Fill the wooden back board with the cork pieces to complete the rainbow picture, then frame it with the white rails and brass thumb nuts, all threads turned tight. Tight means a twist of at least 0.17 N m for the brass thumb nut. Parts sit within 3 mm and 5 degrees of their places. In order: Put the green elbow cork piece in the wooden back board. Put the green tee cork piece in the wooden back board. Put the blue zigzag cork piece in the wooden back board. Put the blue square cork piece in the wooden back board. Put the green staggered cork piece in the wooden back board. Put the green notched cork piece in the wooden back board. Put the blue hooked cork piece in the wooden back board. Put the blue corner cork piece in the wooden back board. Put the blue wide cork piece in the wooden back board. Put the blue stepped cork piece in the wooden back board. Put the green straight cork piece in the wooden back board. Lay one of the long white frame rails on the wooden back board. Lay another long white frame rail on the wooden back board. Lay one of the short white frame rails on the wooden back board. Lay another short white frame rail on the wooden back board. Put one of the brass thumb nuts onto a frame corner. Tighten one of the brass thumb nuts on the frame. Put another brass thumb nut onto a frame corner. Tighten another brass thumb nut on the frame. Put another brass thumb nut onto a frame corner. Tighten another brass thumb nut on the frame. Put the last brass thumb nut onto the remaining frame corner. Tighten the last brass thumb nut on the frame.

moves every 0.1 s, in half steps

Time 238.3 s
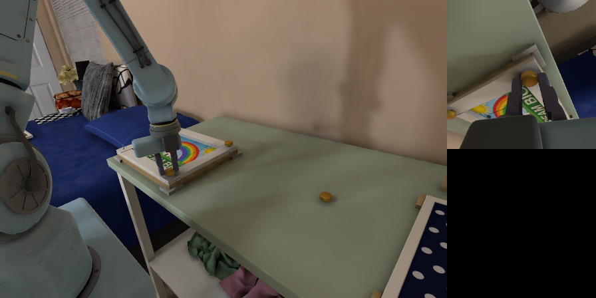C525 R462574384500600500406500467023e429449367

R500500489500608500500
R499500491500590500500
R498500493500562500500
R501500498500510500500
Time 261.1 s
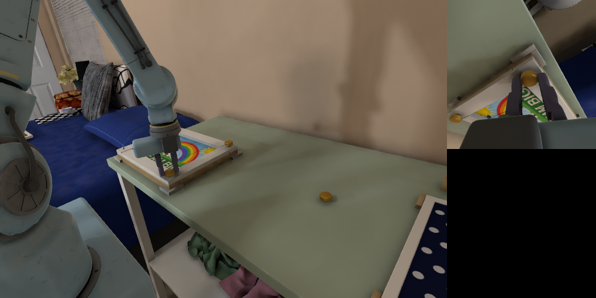C525 R462574384500600500406500465023e431449366

R501500498500512500500
hold
hold
R501500498500514500500
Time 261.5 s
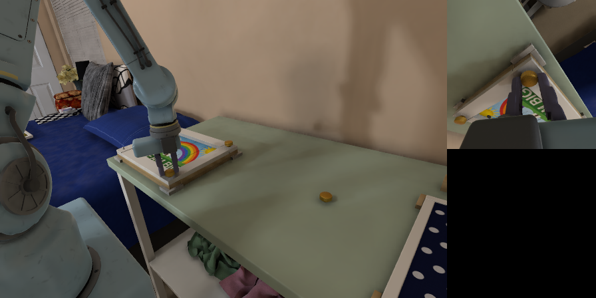C525 R462574383500600500404500471023e431449367

R499500497500528500500
R499500497500534500500
R499500496500536500500
R500500500500500500500
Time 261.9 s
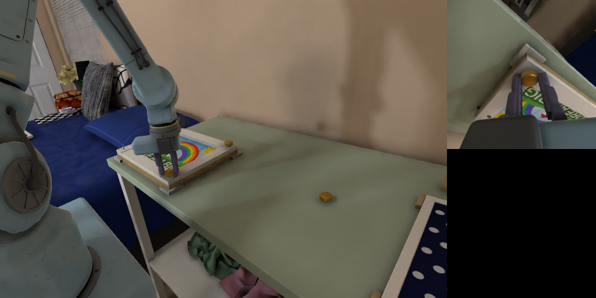C525 R462574383500600500400500492023e429450368

hold
hold
hold
hold
R500500500500500500510
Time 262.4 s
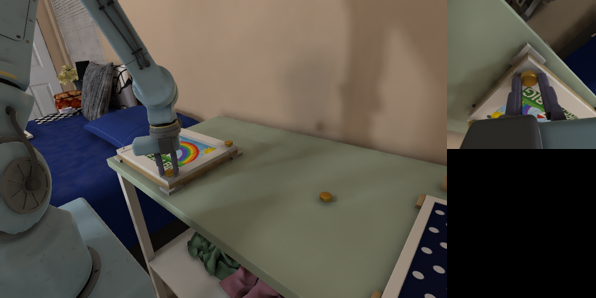C525 R462574383500600500401500485022e429450368

R502498501500500500508
R504496501
R504482499500498500500
R508466496500492500500
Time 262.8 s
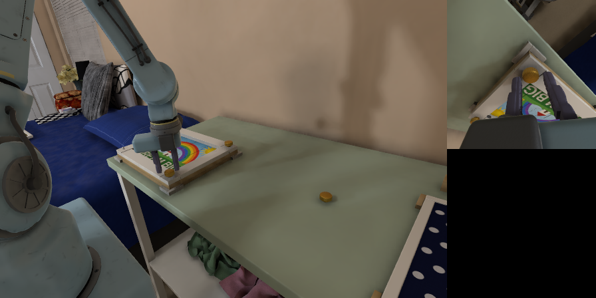C525 R462573383500600500401500485031e428449366

R529462491500480500500
R556470486500468500500
R579484479500452500500
R594492473500436500500
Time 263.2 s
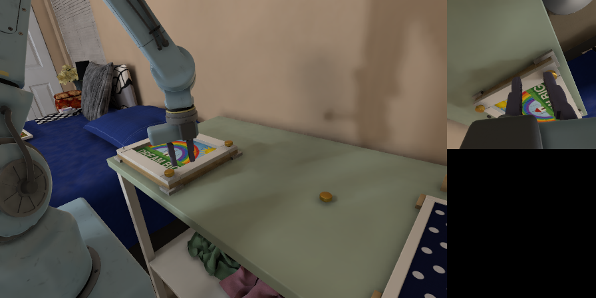C525 R476566379500600500411500455031e434446361

R602498470500426500500
R599500471500420500500
R596500474500416500500
R596500474501416498500
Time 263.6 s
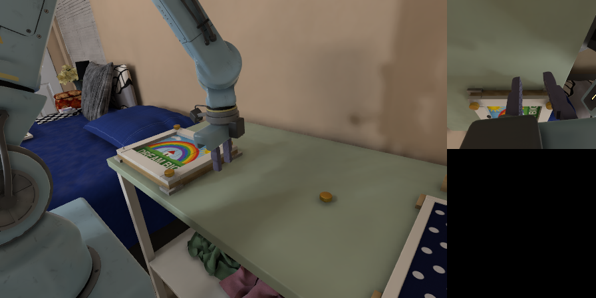C525 R498566373499600500453500412031e453447356

R591500475501418498500
R592500473498418499500
R595500472498416499500
R597500472500418500500
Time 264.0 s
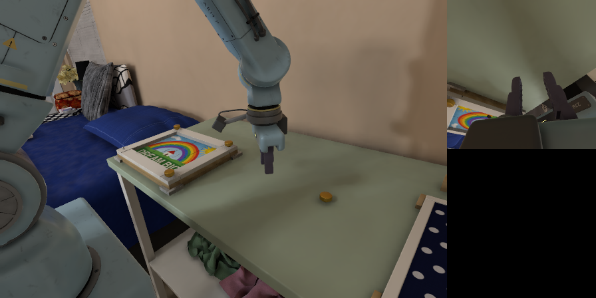C525 R519566367500600500514500401031e469450349

R598504473500422500500
R600508474501426498500
R587516475501438498500
R569526479500454500500
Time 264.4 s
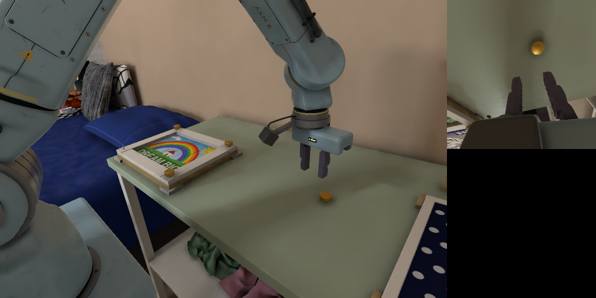C525 R537568362500600500557500418031e484457342

R546534489500470500500
R525534494501480498500
R507520498501490498500
hold
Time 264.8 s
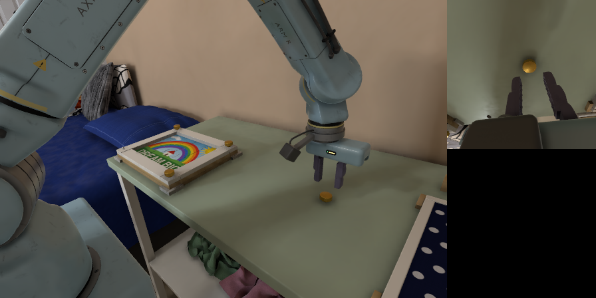C525 R544574361500600500570500429031e492463340

R500502500
R500500500500500500500
hold
R500500500
R500510500
R500522500
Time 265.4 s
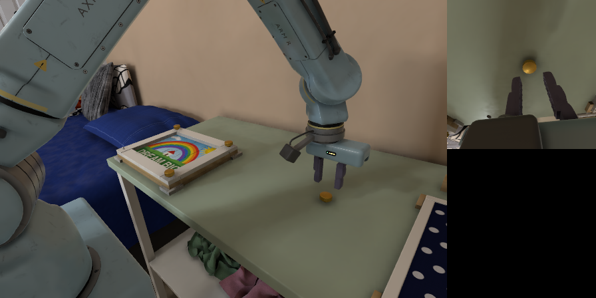C525 R544575361500600500570500429031e492463341

R500530500
R500530500
R497526501
R499518502
